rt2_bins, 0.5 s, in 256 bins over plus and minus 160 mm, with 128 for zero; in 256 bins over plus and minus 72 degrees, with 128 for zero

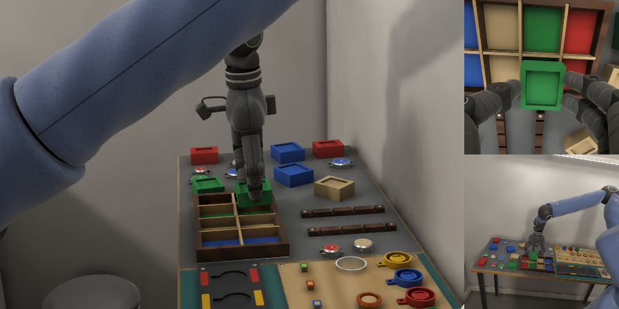R 649 -93 76, 7 1 -100, 57 82 4, 48, tips 0 -35 176, 15 35 178, -15 35 178. Base. Camera -156 -1076 550, 58 75 -32, 78 -62 -5

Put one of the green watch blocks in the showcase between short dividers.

0 128 127 125 129 129 128 199 128 128 128 128 128 128 128 128 128 128 128 128
